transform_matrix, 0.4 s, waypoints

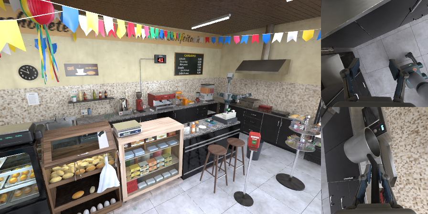R 489 -70 299, 81 50 -31, 45 -18 88, 17. L 522 255 177, 37 2 -93, -43 -89 -19, 77. Base. Camera -3943 -2608 1295, 51 82 -27, 85 -53 0
right matrix: -0.386 0.448 0.806 0.489 0.844 -0.182 0.505 -0.070 0.373 0.875 -0.308 0.299; gripper: 0.017
left matrix: 0.824 -0.426 0.374 0.522 -0.465 -0.885 0.015 0.255 0.325 -0.187 -0.927 0.177; gripper: 0.077
base: 0.000 0.000 0.000

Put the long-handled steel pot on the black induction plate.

right matrix: -0.390 0.439 0.810 0.489 0.838 -0.194 0.509 -0.073 0.381 0.877 -0.292 0.300; gripper: 0.000
left matrix: 0.823 -0.426 0.375 0.522 -0.466 -0.885 0.017 0.253 0.324 -0.188 -0.927 0.178
base: 0.040 -0.104 0.000
